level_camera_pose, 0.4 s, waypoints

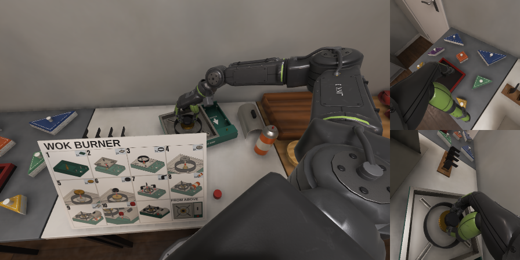R -30 520 476, 0 100 -6, -99 1 16, 29, tips 15 23 125, 24 68 125, 6 68 125, -10 43 56, -22 42 51. L -614 293 208, 35 91 21, 88 -25 -40, 96, tips 15 12 123, 21 -106 124, 4 -106 125, -13 -107 122, -28 -104 102. Base. Head -36 51. Camera 614, 0 78 63, 100 0 0
R492630369500600494401501516029t500500500i500500500m500500500r500500500l500500500 L346573302535591521588475460096t500500500i500500500m500500500r500500500l500500500 B500500500 E500500

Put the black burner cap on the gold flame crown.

R493631369500600494401501516014t503525493i498487496m500491497r500499500l501499501 L347573302535591521588475460096
